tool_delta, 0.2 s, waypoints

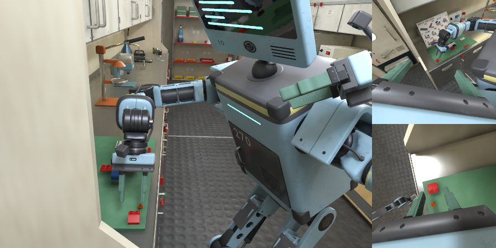R -121 475 594, 1 91 -41, -100 -1 -4, 45. L 202 134 463, -81 50 29, 50 36 79, 110. Base. Camera 551, 2 39 92, 100 -5 0

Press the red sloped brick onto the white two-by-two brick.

R498497521502500496500 L500500500 B500500500
